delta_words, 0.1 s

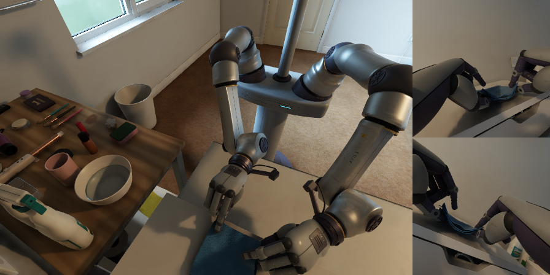R 1 487 177, -40 58 -71, -36 -81 -46, 0, tips 13 40 137, 23 53 138, 6 33 81, -11 28 71. L 77 487 117, -82 56 -7, 42 69 59, 10, tips 17 -28 137, 25 -74 138, 6 -36 99, -11 -31 88. Camera 1358, -3 73 69, 100 5 0

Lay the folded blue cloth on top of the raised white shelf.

Rt507532487i497469482m500500499r500500501 L left 1 up 3 near 3 tipaway 0 close 1t500500500i500499500m500500500r500500501
